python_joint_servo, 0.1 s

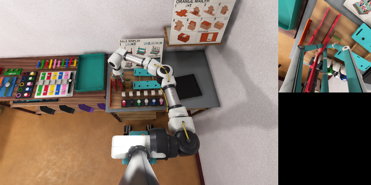R joints 82 -1 -96 56 -94 80 -33, 559 155 130, 0 0 -100, 3 -100 0, 3, tips 0 -10 199, 5 5 198, -4 5 199. Torso joints 457. Base. Camera 37 -3 1156, 36 -1 -93, -2 -100 0
arm.servo_j([1.427, -0.025, -1.682, 0.985, -1.645, 1.399, -0.578])
arm.gripper.move(0.003)
arm.move_thumb(0.000, -0.010, 0.199)
arm.move_index(0.005, 0.005, 0.198)
arm.move_middle(-0.004, 0.005, 0.199)
torso.move(0.457)
base.move(0.000, 0.000, 0.000)

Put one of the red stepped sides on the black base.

arm.servo_j([1.444, -0.020, -1.673, 0.997, -1.636, 1.416, -0.574])
arm.gripper.move(0.005)
arm.move_thumb(0.000, 0.004, 0.194)
arm.move_index(-0.007, -0.004, 0.192)
arm.move_middle(0.011, -0.007, 0.191)
